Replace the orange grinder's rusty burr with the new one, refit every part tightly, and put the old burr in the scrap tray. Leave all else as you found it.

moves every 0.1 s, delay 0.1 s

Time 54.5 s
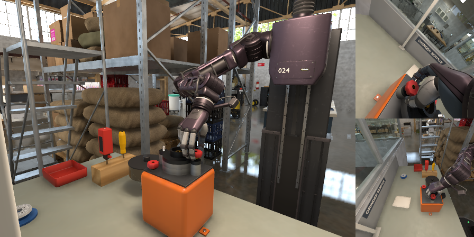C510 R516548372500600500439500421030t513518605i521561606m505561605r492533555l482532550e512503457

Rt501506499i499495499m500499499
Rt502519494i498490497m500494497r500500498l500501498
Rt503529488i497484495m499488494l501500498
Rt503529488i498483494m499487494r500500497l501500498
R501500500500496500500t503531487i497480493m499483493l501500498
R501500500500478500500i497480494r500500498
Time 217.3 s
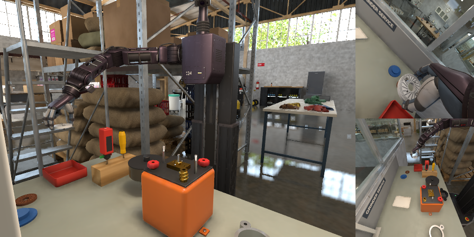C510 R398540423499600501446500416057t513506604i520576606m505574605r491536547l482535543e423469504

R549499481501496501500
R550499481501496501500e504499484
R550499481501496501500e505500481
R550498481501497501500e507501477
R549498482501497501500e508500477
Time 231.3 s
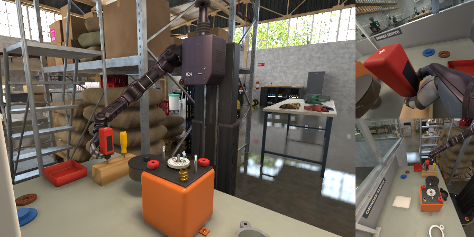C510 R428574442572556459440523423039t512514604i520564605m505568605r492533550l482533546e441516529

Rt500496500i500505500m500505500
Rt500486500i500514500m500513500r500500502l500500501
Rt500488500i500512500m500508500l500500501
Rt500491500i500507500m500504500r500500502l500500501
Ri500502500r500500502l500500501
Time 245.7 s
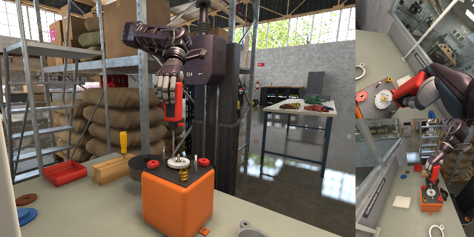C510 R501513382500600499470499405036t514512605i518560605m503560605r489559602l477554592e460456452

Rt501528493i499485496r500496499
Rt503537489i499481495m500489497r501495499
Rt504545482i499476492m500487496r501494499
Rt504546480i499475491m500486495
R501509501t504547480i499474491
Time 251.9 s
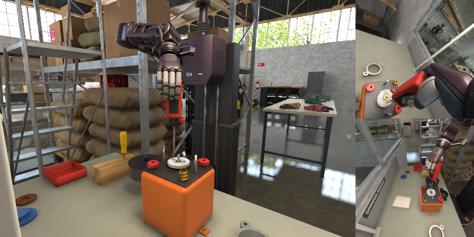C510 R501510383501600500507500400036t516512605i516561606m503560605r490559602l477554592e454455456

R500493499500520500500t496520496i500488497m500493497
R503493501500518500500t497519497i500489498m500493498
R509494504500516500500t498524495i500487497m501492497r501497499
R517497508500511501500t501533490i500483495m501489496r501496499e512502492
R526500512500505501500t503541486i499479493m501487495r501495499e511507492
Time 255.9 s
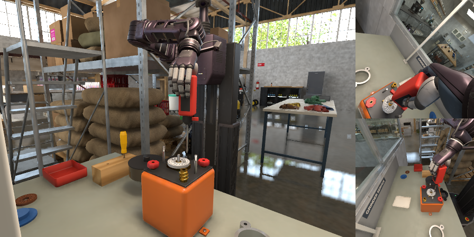C510 R510509378500600501470501405037t514511605i517560606m503560605r490560602l477554592e468456447

R499505497t504547480i500475491m500485494r501495499
Rt504547480
Rt504546481
Rt503543482
R500500501t501537488i500479494m501488496r500496499
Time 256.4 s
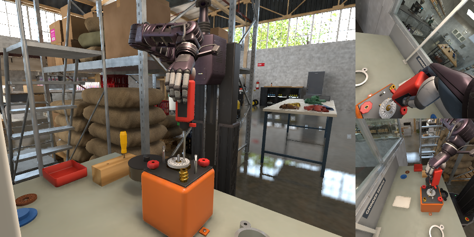C510 R509511376500600500470500405035t515512605i517561606m502560605r490560602l477554592e468459447

R500503501t499529493i500484496m501490497r500498500
R501507501t498521496i500487497m501492498
R501509501t498517497i499490498m501493498r500499500e500511499
R501510502t498514498i500492498m501494498e498515500
R501510501t499517497i500491498e499513500
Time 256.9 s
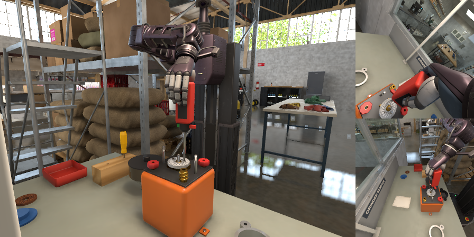C510 R509513376500600499470499405037t514511605i517561606m503560605r490560602l477554592e468461447

Rt501528493i500486496m500491497r500497499e499512500
Rt503541486i500479494m500488497r500495499
Rt505548480i500475491m500486496r500494498
R500509500
Rm501485495
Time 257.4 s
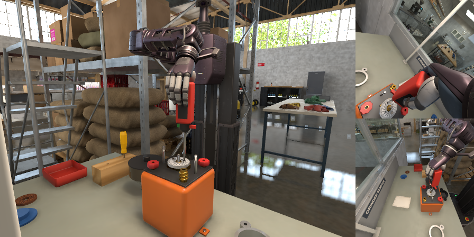C510 R509513376500600499470499405036t513512604i518560605m503560605r489559602l477554592e468464447

Rt504545481r501495499
Rt503542484i497477492m500486496r501496499
Rt503537488i497480494m499488497
Rt502533490i497482495m500490497r500497500
Rt501526494i498486497m500492498r500498500
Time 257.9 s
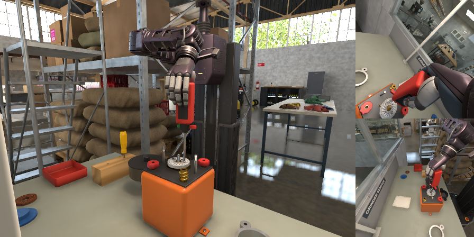C510 R509514376500600499470499405036t513512605i518560605m503560605r490559602l477554592e468464447

Rt501523495i499487497
Rt501525495i500485497m500491498r501497499
R501508501t502530492i500482495m500489497r501496499
Rt503538488i499479493m500487496
Rt504544482i499476491m500486495r501495499
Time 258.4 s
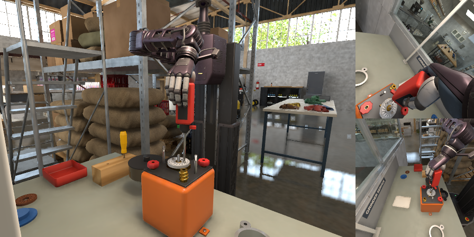C510 R509514376500600499470499405036t513511604i518560606m503560605r489559602l477554592e468464447

R500508500t504547480i499474490m501485495
hold
Rt504546481
Rt503543483i503477492m501486496
Rt501540486i503479493m501488496
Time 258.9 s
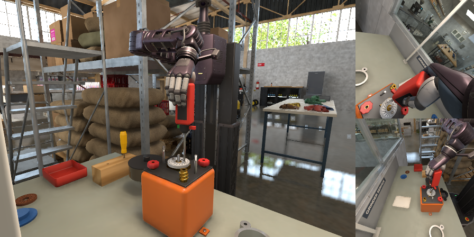C510 R509514376500600499470499405035t514512605i514560605m503560605r489559602l477554592e468464447

Rt500536489i502481495m501489497r501496499
Rt499532491i500483495m500490497r500497499
Rt498530492i500484496
Rt498528493m500491498r500498500
Rt500529493
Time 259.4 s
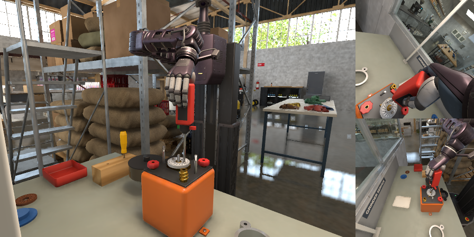C510 R509514376500600499470499405036t513511605i517560605m503560605r489559602l477554592e468464447

Rt503532492m500490497r501496499
Rt506534491i499484495m500489496r501495499
Rt508535490i499483495m500488496
Rt509537489i499483495
Rt511539487i499482494m500487496r500494498
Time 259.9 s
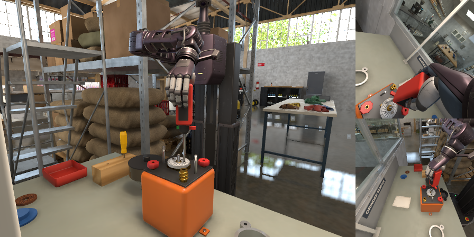C510 R509515376500600499471499404036t507511604i518558605m504561605r490561603l477554592e468465447

Rt513539487r500493498
R499506500t516539488m500486496
Rt518539488i499483495r500493498
hold
Rt519538488i499484495m499486496r500494499
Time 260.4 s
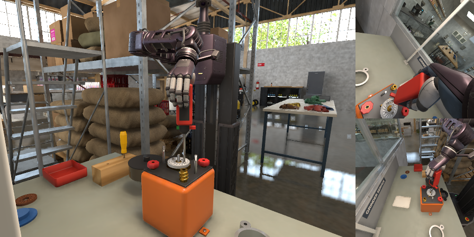C510 R509515376500600499472499404036t504512604i518558605m505562605r489562602l477554592e467465447

Rt519537489
Rt520536489i498485495r501495499
R500504500t520536489
R500501500t521535489i498485496
R500498501501502500500
R500497501501500500500t520537489m498486496r500495499
R501496501500498500500
R501496501500495500500t519535490
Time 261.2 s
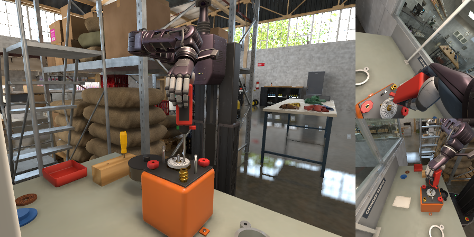C510 R509514376500600500474500403036t507511604i518558606m505562605r489562602l477554592e466464447

R501495501500492500500t518532491i499486496m499488496
R502495501500491501500t516529493i499487496m499489497
R503495502500491501500t513527494i499487497r501497499
R503495502500491500500t512526494i499488497m500490497
R503495502500493500500t510525495
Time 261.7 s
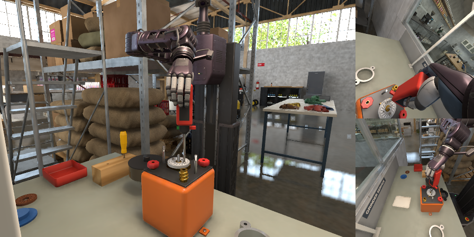C510 R509514376500600500491500400037t513511605i517560606m503561606r489560602l477554592e464465449

R502495501500496500500t508523495m500491497r500499500
R502495501t507525494
R502495501500501500500i499486496m500491497
Rt506529492i499484495m501489496r501498500
R501495502500500500500t506532491i500482495
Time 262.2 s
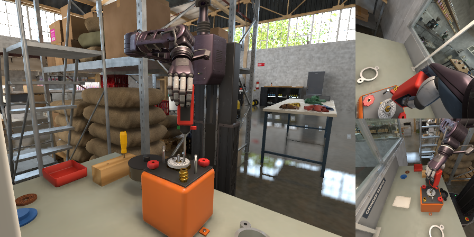C510 R509514376500600500499500400037t515511605i517560606m502561606r489559602l477554592e463465449

R501495502500498500500t506534490m501488495r501497500
R501495502500496500500t505534490i500481494
R502495502500495500500t504533490e498505500
R502495502500496500500t503531491i499482495m500489496r500497499e498507502
Rt502530492i500483495
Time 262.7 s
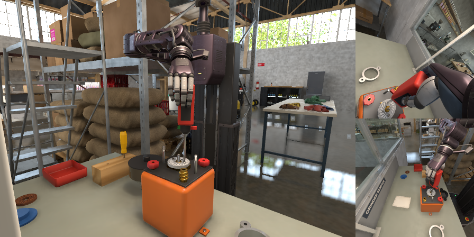C510 R509514376500600500505500400036t517512605i517561606m503560605r489558602l477554592e462466450

Rt499528493
Rt497528493r501500500
Rt496528493m500491497
Rt496528493
R501498502t496528493m501490497
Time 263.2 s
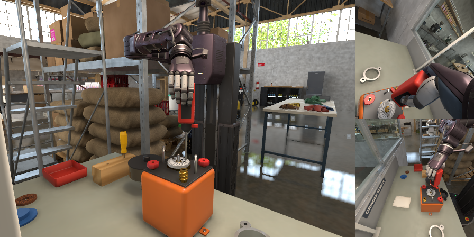C510 R509513376500600500506500400036t518512605i517561606m503560605r489557602l477554592e462467450

R501493501500502500500
R500488501500506500500
R500488500500511500500
R500490500500514500500t498528493i499484496
R500491500500516501500e509488496
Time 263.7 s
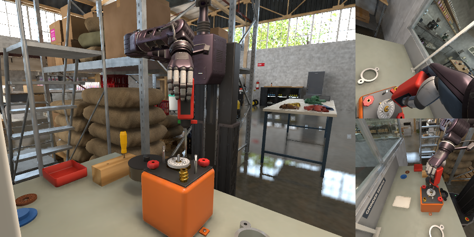C510 R509510376500600500497500400036t515512605i517560606m503560606r489558602l477554592e463465449

R500491501500517501500e510483496
R501493508500514500500t497527493e505483499
R501494517500510500500
R500496528500505500500e488486508
R500497536500502500500e486477511
